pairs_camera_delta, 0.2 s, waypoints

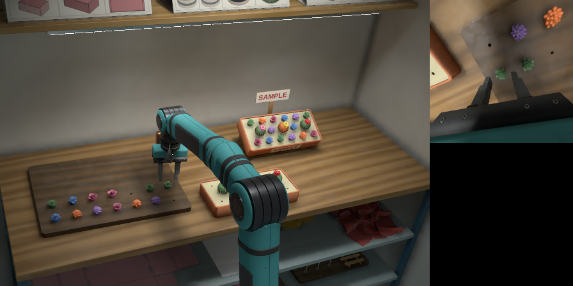R -158 114 1881, -10 84 54, -97 4 -24, 43. Base. Camera 1190, 10 -84 -54

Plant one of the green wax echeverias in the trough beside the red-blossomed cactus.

position x=+0 y=+2 z=+2 | base forward=+0 left=+0 turn_left=+0.0
